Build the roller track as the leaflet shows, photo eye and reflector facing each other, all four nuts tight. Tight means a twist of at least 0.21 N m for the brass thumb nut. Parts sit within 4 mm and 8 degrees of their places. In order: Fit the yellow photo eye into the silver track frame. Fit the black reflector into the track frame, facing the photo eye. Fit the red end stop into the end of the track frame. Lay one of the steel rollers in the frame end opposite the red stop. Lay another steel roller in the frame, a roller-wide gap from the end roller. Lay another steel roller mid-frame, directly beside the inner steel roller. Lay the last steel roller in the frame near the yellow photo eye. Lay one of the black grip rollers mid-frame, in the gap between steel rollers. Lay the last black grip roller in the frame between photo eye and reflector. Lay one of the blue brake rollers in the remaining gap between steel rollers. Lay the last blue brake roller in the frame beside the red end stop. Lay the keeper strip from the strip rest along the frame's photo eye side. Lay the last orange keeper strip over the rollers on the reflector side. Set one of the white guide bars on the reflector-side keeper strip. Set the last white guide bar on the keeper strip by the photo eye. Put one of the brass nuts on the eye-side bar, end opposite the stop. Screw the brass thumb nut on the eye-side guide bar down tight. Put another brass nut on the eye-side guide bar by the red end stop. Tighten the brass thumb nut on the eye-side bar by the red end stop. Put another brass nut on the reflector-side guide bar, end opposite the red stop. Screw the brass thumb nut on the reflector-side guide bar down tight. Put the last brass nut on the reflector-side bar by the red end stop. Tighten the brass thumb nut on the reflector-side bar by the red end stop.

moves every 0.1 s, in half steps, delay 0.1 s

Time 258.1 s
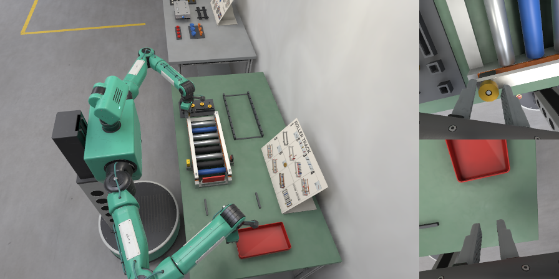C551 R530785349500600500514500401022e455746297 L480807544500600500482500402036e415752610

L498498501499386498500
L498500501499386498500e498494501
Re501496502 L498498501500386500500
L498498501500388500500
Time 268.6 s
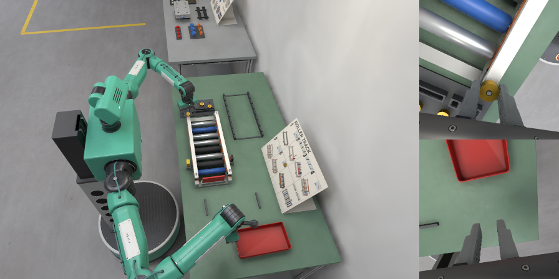C551 R529786350500600500514500401022e455746297 L479807544500600500403500476025e415753611

L499498498500614500500
L499498498500614500500
L499498498500612500500e503496500
L499498498500612500500
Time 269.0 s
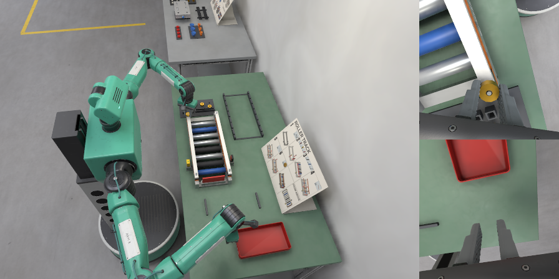C551 R529786350500600500514500401022e455746297 L479808544500600500411500546025e415753610

L497498500500614500500
L497498500500614500500
L497498500500614500500e501494502
L497498500500614500500
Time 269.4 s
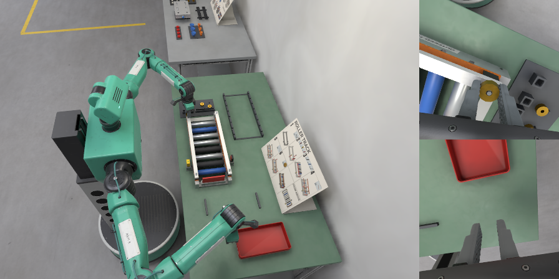C551 R529786349500600500514500401022e455746297 L479808544500600500472500596025e415753610

L497498500500614500500
L497498500500610500500
L497498500500578500500
L497498500500534500500
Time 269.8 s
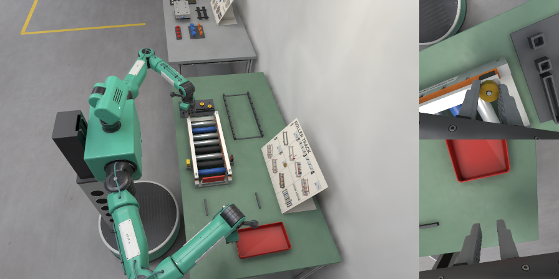C551 R530786350500600500514500401022e455746297 L479808544500600500549500587025e415752611

hold
hold
L497498500500500500514
L497498500500500500511
hold
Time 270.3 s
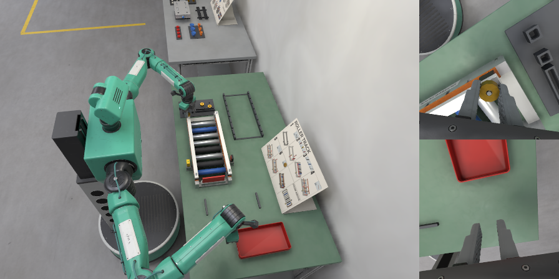C551 R530786350500600500514500401022e455746297 L479808544500600500555500584025e415752611

hold
L500500500500482500500
L500500500500442500500
L498498501500406500500
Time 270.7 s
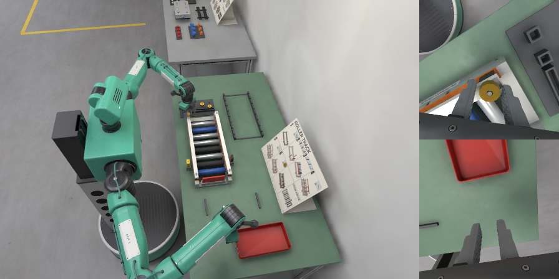C551 R529786349500600500514500401022e455746297 L479808544500600500551500586036e415752610

L498498501500390500500e501494502
L498498501500386500500
L498498501502386499500
L497500500500386500500
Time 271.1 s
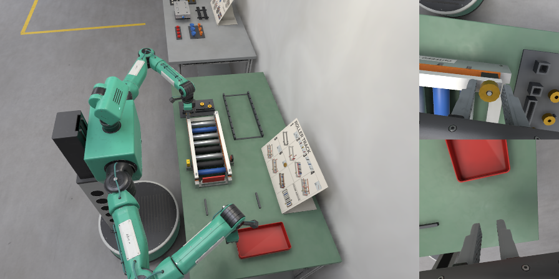C551 R529786350500600500514500401022e455747297 L480808544500600500480500598036e415752611

L497500500500386500500
L498498501500386500500
L498498501500388500500e503498498
L497500500500386500500
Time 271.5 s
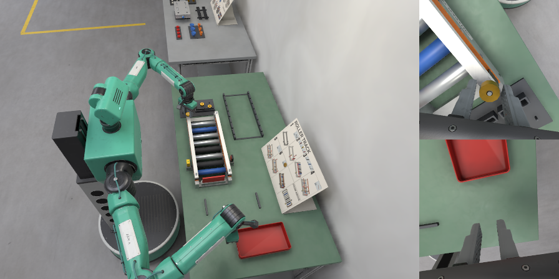C551 R529786350500600500514500401022e455747297 L480808544500600500415500553036e415753610

L497500500500386500500
L497500500500386500500
L498498501500386500500e501496502
L498498501500388500500
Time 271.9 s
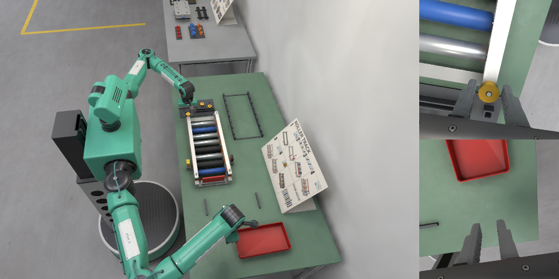C551 R529786349500600500514500401022e455746297 L480808544500600500407500464036e415753610

L498498501500388500500
L497496500500386500500
L497500500500386500500
L497500500500386500500
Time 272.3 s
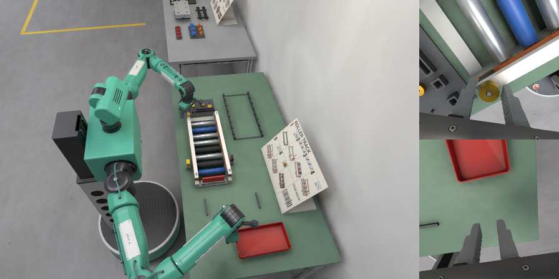C551 R529786350500600500514500401022e455747297 L479808544500600500462500407036e415753611

L498498501500386500500e502500499
L498498501500386500500
L498498501500386500500
L497502500500388500500e503502500
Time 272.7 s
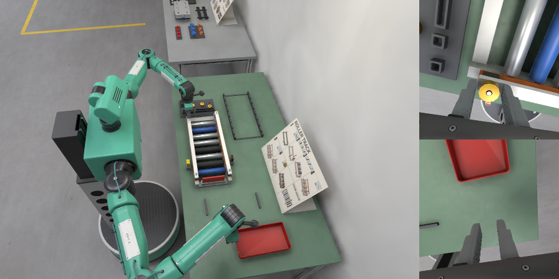C551 R530786349500600500514500401022e455745297 L480807544500600500533500405036e415753610

L499498498500388500500
L497498500500386500500
L498498501499386498500
L498500501499386498500e498494501
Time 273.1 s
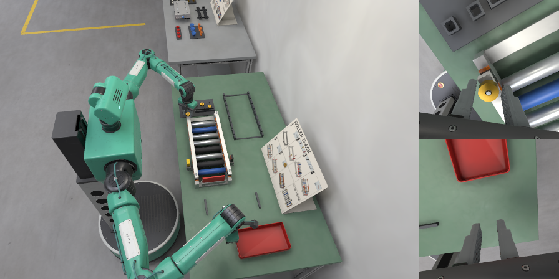C551 R530786349500600500514500401022e455746297 L480808544500600500591500459036e415754610

L497498500500386500500
L497498500500404500500
L500498500500446500500
L498500501
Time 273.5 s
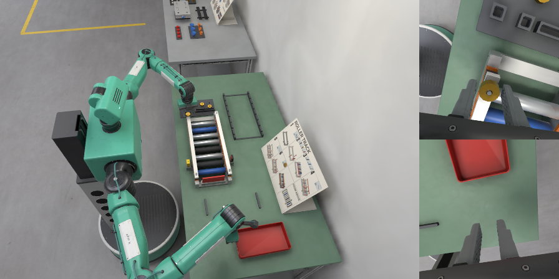C551 R530786349500600500514500401022e455747297 L479808544500600500592500539036e415753611

hold
L497500500500500500464
L497498500
hold
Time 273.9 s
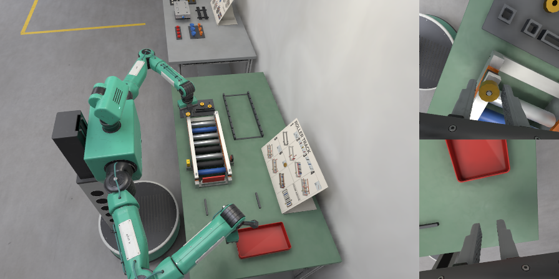C551 R529786350500600500514500401022e455747297 L480808544500600500591500542035e415753610

hold
L498498501500518500500
L498498501500560500500
L498498501500596500500
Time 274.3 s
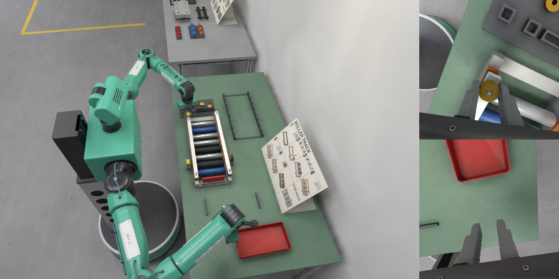C551 R529786349500600500514500401022e455747297 L480808544500600500592500538027e415753610

L498498501500610500500
L498498501500612500500e503494500
L498498501500614500500
L498498501500614500500
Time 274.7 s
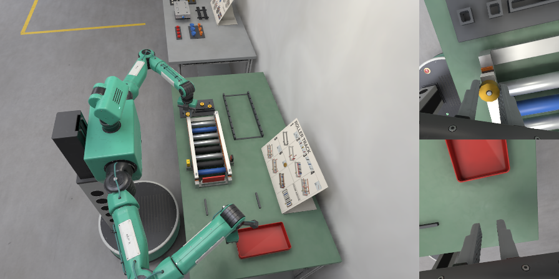C551 R529786349500600500514500401022e455747297 L479808544500600500590500457027e415753611

L498498501500614500500
L500498500500614500500
L500498500500614500500e504498499
L500498500500614500500
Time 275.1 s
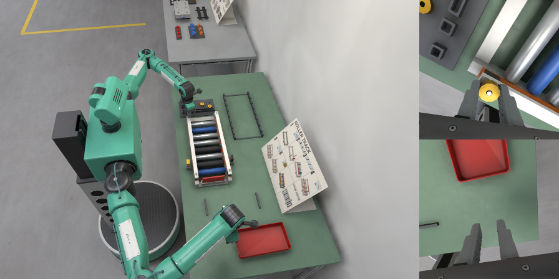C551 R529786350500600500514500401022e455747297 L479808544500600500539500408027e415753611

L500498500499614498500
L497498500500614500500
L497498500500612500500e501494502
L497498500500612500500
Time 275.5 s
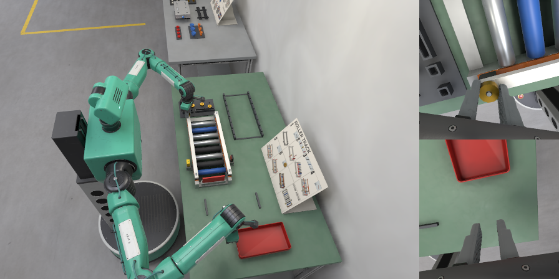C551 R529786349500600500514500401022e455746297 L480808544500600500460500409025e415753610

L497498500500614500500
L497498500500614500500
L498498501500614500500
L498498501500614500500
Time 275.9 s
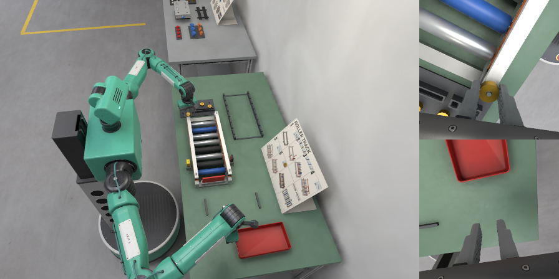C551 R529786350500600500514500401022e455746297 L479808544500600500403500476025e415753610

L498498501500614500500e501492502
L498498501500614500500
L498498501500614500500
L498498501500614500500
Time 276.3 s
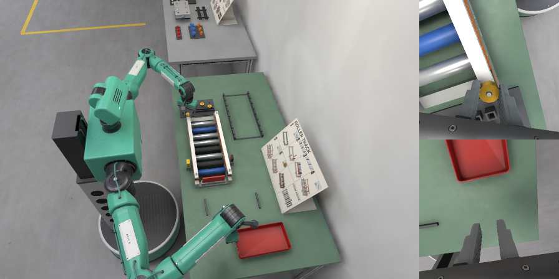C551 R529786349500600500514500401022e455747297 L479808544500600500411500546025e415752611

L500498500500614500500
L500498500500614500500
L500498500500614500500e504496499
L500498500500612500500
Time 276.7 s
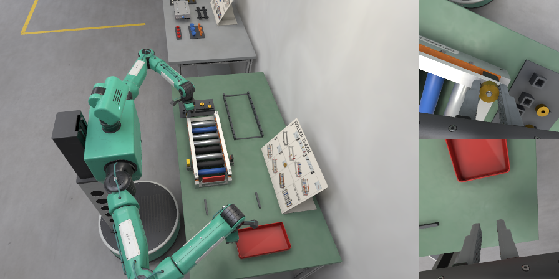C551 R529786350500600500514500401022e455747297 L479808544500600500483500599025e415753611

L500498500500612500500
L500498500500596500500
L499498498500556500500
hold
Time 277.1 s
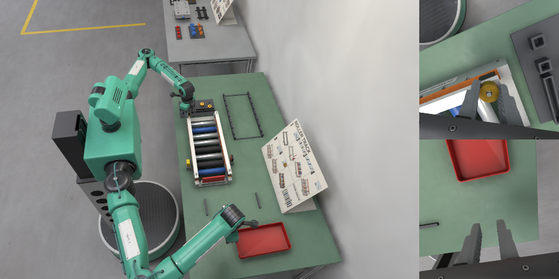C551 R529786350500600500514500401022e455746297 L479808544500600500552500585025e415753611

hold
L499498498500500500515
L499498498500500500511
hold
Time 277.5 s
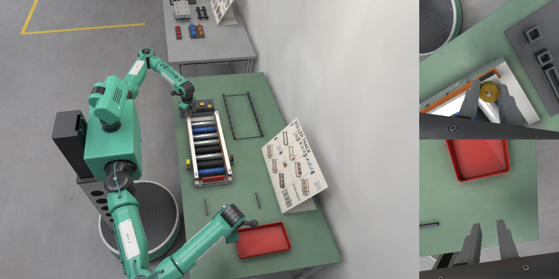C551 R529786350500600500514500401022e455746297 L479808544500600500555500583033e415753611

hold
L498500501500496500500
L498498501500464500500
L497498500500422500500e501494502
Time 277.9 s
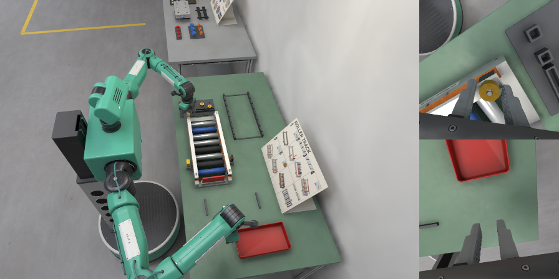C551 R529786349500600500514500401022e455746297 L480808544500600500555500584036e415753610

L497498500500396500500
L498498501500390500500
L498500501500390500500
L498500501500388500500
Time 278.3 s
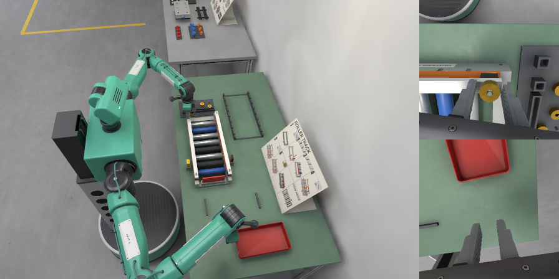C551 R529786349500600500514500401022e455746297 L480808544500600500483500598036e415752610

L497500500500388500500
L497498500500390500500e501496502
L497498500500390500500
L498498501502390499500
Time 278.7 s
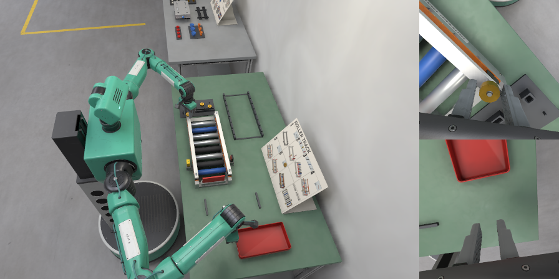C551 R529786350500600500514500401022e455747297 L479808544500600499423500564036e415753611

L498500501500388500500
L498500501500388500500
L497498500500390500500
L497498500500390500500e503496498
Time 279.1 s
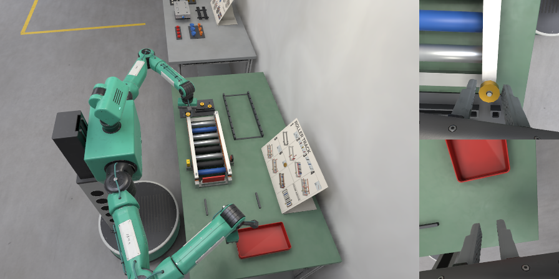C551 R529786350500600500514500401022e455747297 L480808544500600500401500489036e415753611

Re501490502 L497498500500390500500
L498500501500388500500e501494502
L497502500500388500500
L500496500500390500500
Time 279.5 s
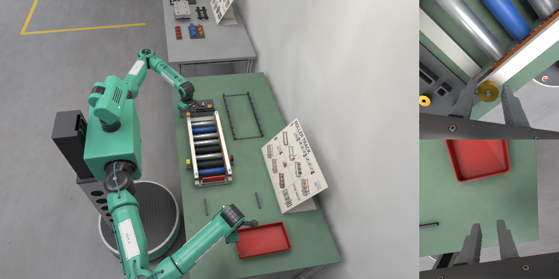C551 R529786349500600500514500401022e455746297 L479808544500600500446500416036e415752611

L497500500500390500500
L498498501500390500500
L498498501499388498500
L497498500499388498500
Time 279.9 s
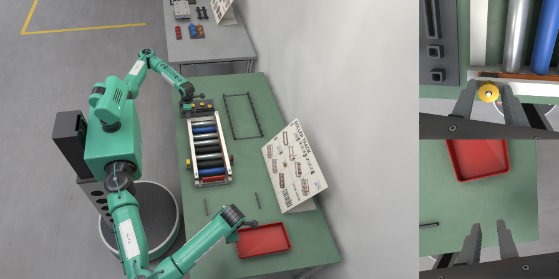C551 R529786350500600500514500401022e455746297 L479808544500600500513500401036e415753610

L497500500500390500500e503494500
L497500500500394500500
L498498501500426500500
L498498501500466500500
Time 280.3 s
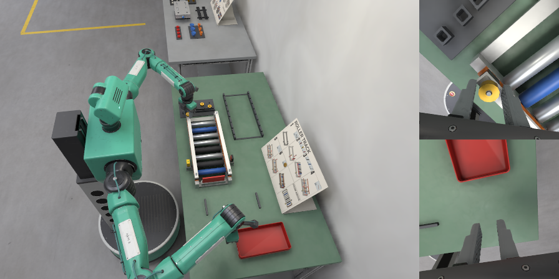C551 R529786349500600500514500401022e455746297 L479808544500600500584500446036e415753610

hold
L497500500500500500464
hold
hold
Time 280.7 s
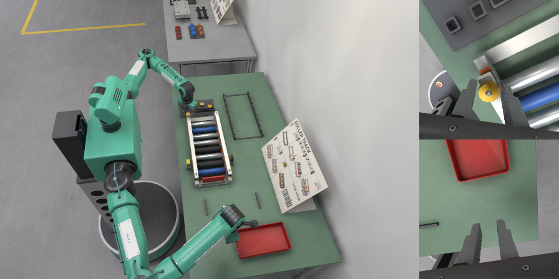C551 R529786350500600500514500401022e455746297 L479808544500600500588500452026e415753610

hold
L498498501499504498500
L498498501499536498500
L498498501500578500500
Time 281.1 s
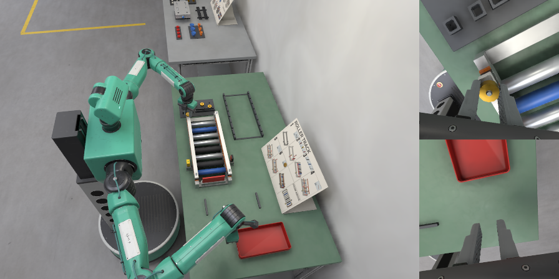C551 R529786349500600500514500401022e455746297 L479808544500600500583500444025e415753610

L500498500500604500500
L499498498500610500500
L499498498500610500500
L499498498500610500500e501494502
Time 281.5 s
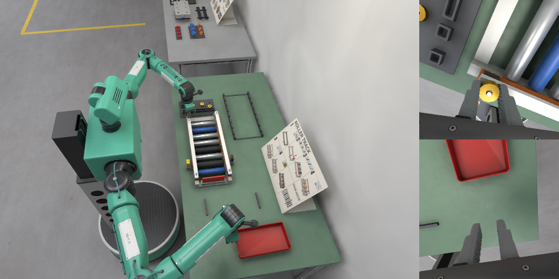C551 R529786350500600500514500401022e455746297 L479808544500600500530500405025e415753610

L499498498500610500500
L499498498500610500500
L499498498500610500500
L499498498500610500500
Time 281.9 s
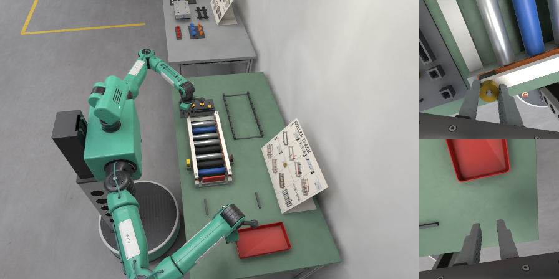C551 R529786350500600500514500401022e455746297 L479808544500600500445500416025e415753611

L499498498500610500500
L499500498500610500500e504494499
L499500498500610500500
L499500498500608500500
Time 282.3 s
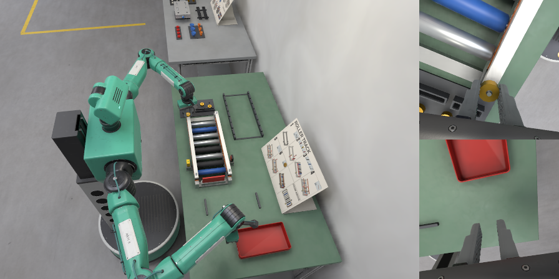C551 R529786350500600500514500401022e455746297 L479808544500600500404500471025e415753611

L499498498500576500500
L499498498500534500500
hold
hold
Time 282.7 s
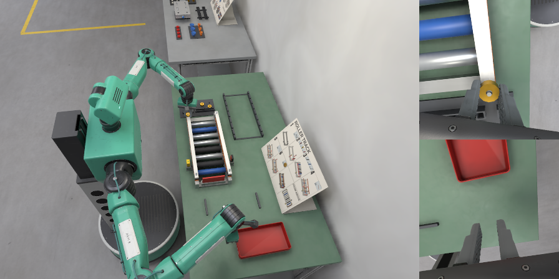C551 R529786350500600500514500401022e455746297 L479808544500600500401500515025e414753611

L499498498500518500500
L499498498500536500500
L499498498500546500500
L499498498500546500500
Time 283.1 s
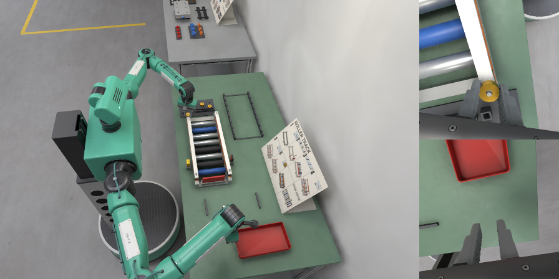C551 R529786350500600500514500401022e455746297 L479808544500600500405500531025e414753611

L499498498500546500500
L499498498500546500500
L497498500500546500500
L497498500500546500500e503492500
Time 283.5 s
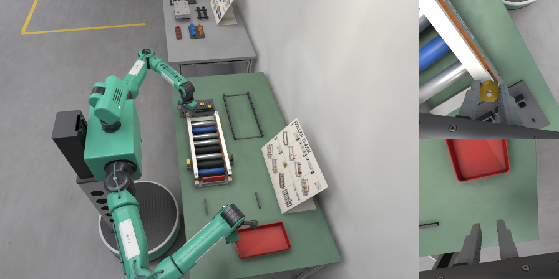C551 R529786350500600500514500401022e455746297 L479808544500600499420500560025e414753611

L497498500500546500500
L497498500500546500500
L497498500500546500500
L497498500500548500500
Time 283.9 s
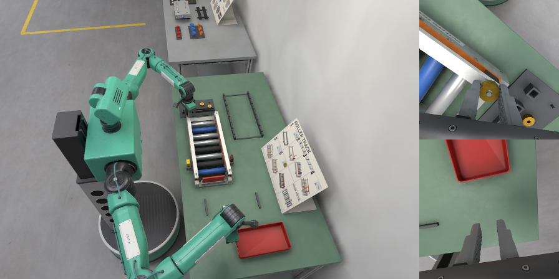C551 R530786350500600500514500401022e455747297 L480808544500600499444501583025e414752611

L497498500502548499500
L497498500502546499500
L497498500500498500500
hold
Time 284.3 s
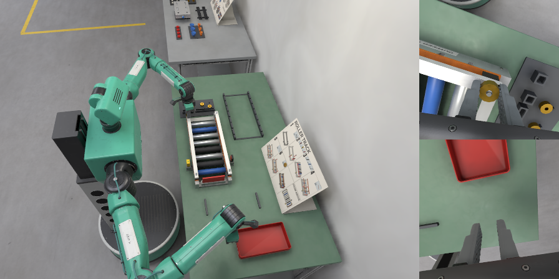C551 R530786350500600500514500401022e455747297 L479808544500600500471500596025e415752611

hold
hold
hold
L498498501500498500515
L498498501500498500511
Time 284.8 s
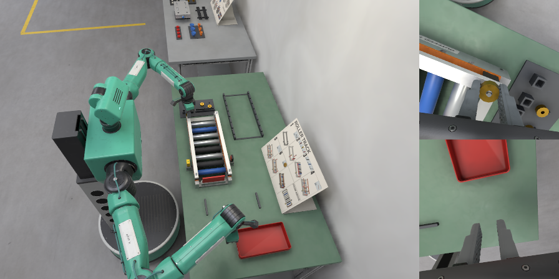C551 R529786350500600500514500401022e455747297 L479808544500600500462500593035e415753611

hold
L497486500
L498468501
L503448510500494500500
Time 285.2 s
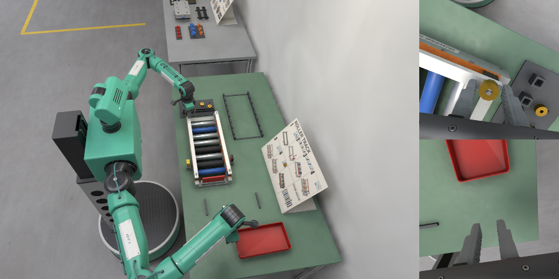C551 R529786350500600500514500401022e455747297 L479806544500600500462500592036e415752611

L509436523500484500500
L521458546500466500500
L533498570500450500505
L541532584500440500500
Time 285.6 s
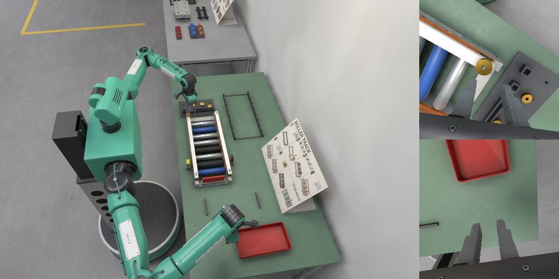C551 R529786349500600500514500401022e455747297 L483797551500600500447500585038e413750611

L542544585500438500500
L541544584500438500500
L541544584500436500500e500502500
L541544584502436499500
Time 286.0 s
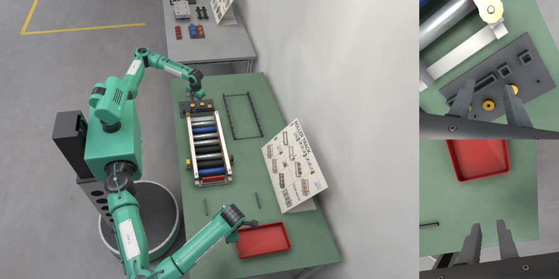C551 R529786350500600500514500401022e455747297 L493807571499600499412500548041e409752611

L540544582502438499503
L533538570502448499500
L526530553502460499497
L515516531502478499500
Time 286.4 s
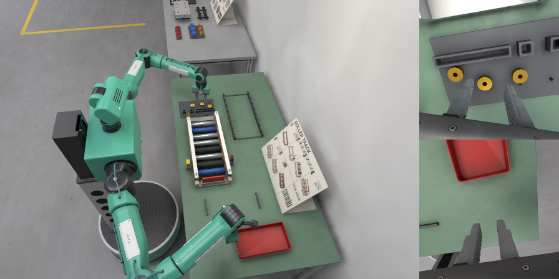C551 R530786350500600500514500401022e455747297 L499815584500600499401500515044e410753611

hold
hold
hold
L498498501500498500500
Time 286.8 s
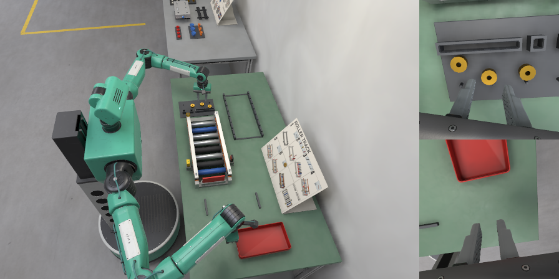C551 R529786350500600500514500401022e455747297 L501816587500600500400500509039e411754611

hold
hold
L498518497
L498536497500502497500
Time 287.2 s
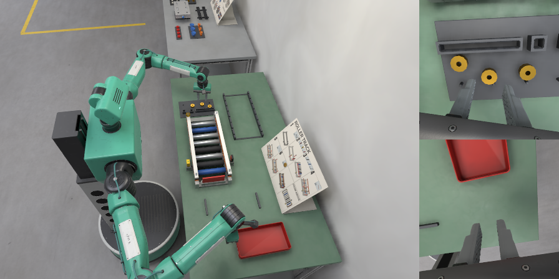C551 R529786350500600500514500401022e455747297 L501816587500600500400500508039e411754611

L499546498
L498544501
L497538500500500500500
L497528500
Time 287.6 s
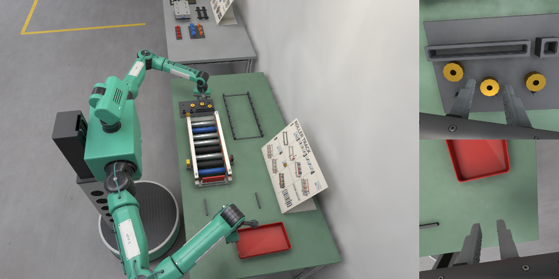C551 R529786350500600500514500401022e455747297 L501827587500600500400500508039e412756611

L499512498
hold
L497498500
L498498501500500500461
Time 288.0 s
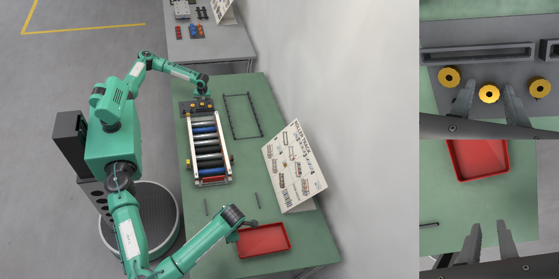C551 R529786350500600500514500401022e455747297 L501828587501600500400501508039e412757611

hold
hold
hold
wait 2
L497478500
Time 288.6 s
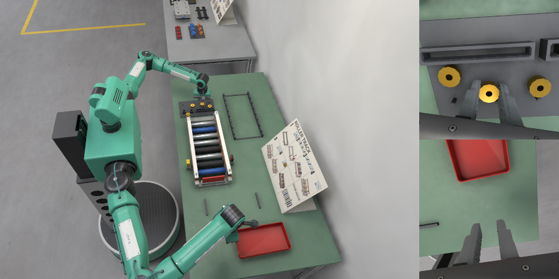C551 R529786350500600500514500401022e455747297 L501829587500600500400500508025e412757611

L498454497500498500500
L498428480500490500500
L497418458500480500500e512482499
L496434426500464500500e526484496
